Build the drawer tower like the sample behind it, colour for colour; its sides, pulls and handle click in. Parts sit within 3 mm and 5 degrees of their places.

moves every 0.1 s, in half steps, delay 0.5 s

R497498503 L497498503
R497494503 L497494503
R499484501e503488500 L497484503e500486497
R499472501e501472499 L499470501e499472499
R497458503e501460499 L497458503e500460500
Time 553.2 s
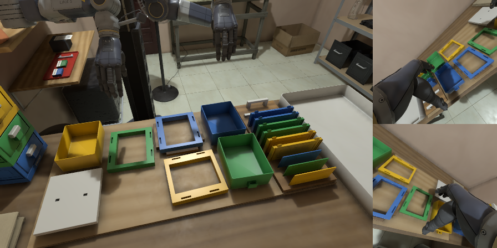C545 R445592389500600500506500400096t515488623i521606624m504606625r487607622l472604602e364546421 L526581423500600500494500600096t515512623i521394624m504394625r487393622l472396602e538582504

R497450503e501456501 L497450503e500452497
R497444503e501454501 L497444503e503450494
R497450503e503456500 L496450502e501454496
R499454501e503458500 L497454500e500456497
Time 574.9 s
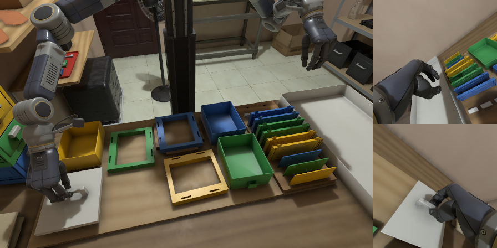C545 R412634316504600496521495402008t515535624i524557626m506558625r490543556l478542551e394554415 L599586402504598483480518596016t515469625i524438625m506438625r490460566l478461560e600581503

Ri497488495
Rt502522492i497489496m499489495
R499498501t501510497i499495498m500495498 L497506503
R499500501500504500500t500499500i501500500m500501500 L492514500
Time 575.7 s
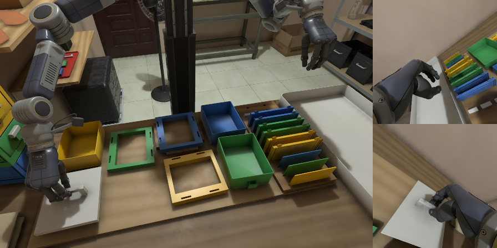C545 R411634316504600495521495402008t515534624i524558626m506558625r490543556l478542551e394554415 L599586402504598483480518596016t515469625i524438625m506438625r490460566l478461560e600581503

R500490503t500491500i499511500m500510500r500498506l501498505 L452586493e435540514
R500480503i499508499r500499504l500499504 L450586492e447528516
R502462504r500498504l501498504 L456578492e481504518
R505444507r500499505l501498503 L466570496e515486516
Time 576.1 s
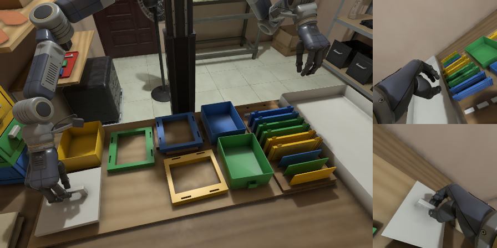C545 R411634316504600495519495402013t515532625i525560626m506560626r490543556l478542551e395554415 L595593402504598483480518596016t515469625i524438625m506438625r490460566l478461560e595586503

R519444518504500501500l501499503 L480554501e525484512
R540462537509500502500 L492536503e519488506
R554486553513500504500r500500502l500500501 L500518503
R562510563517500505500l500500501e504446490 L500506503
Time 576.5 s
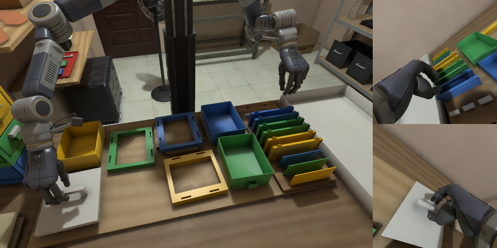C545 R411632316504600495518495402032t515523625i524570626m506570626r490541560l479540555e394552415 L585611400504598483479518596016t515469625i524438625m506438625r490460566l478461560e582594506

R569522569519500506500l500500501e516452477
R572524572517500505500e520460475
R566522567517500505500e515482484 L501498501
R557518559516500504500e511502488
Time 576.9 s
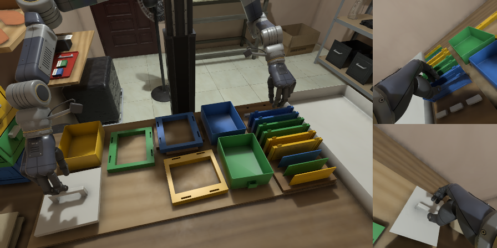C545 R415622320503600498518498402034t515522625i524571625m506571626r490540565l479539558e389541416 L580623399504598483479518596016t515469625i524438625m506438625r490460566l478461560e585591509

R543514545511500502500
R528508529507500501500
R513504515
R505502507
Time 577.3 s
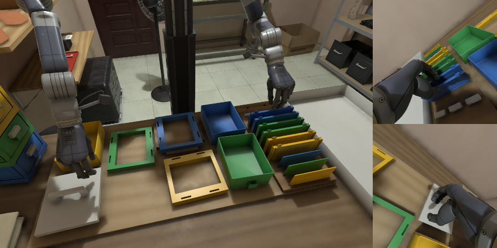C545 R429626335499599511518511402034t515522625i524571625m506571626r490540566l479539559e392530412 L580624399504598483479517596016t515469625i524438625m506438625r490460566l478461560e585591510

hold
hold
hold
hold
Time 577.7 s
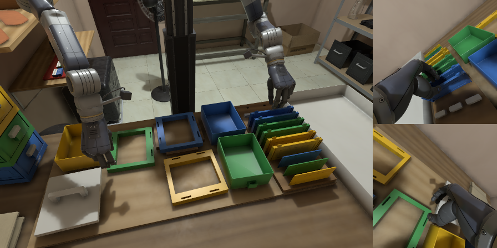C545 R438629344496598519518520404034t515522625i524571625m506571626r490540566l479539559e393530410 L580624399504598483479517596016t515469625i524438625m506438625r490460566l478461560e585591509

R501498501
L503500503
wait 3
L501508501e508494500
L503516503e517488502
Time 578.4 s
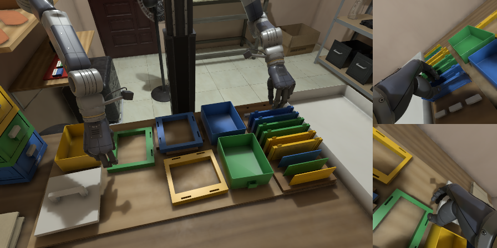C545 R439630345496598520518520404034t515522625i524571625m506571626r490540566l479539559e394530410 L580624399504598483479517596016t515469625i524438625m506438625r490460566l478461560e585591509

L503526503e521484501
L501530501e523484499
R500498503 L500526503e518488498
L500520503e513492498
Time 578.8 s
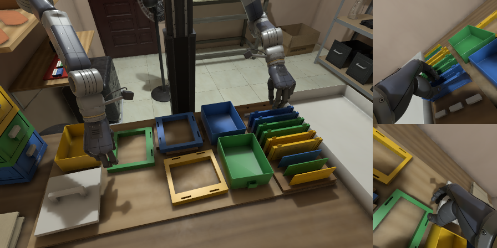C545 R439630345496598520518520404034t515522625i524571625m506571626r490540566l479539559e394530410 L580624399504598483479517596016t515469625i524438625m506438625r490460566l478461560e585591510

L499510501500502500500
hold
hold
L500500503
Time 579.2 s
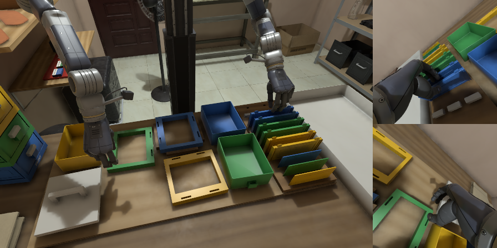C545 R439630345496598520518520404034t515522625i524571625m506571626r490540566l479539559e394530410 L581629399504598483479517596016t515469625i524438625m506438625r490460566l478461560e590588510

Lt500495500i500504500m500504500
Lt500494500i500505500m500505500
Lt500494500i500505500m500505500
Lt500494500i500505500m500505500
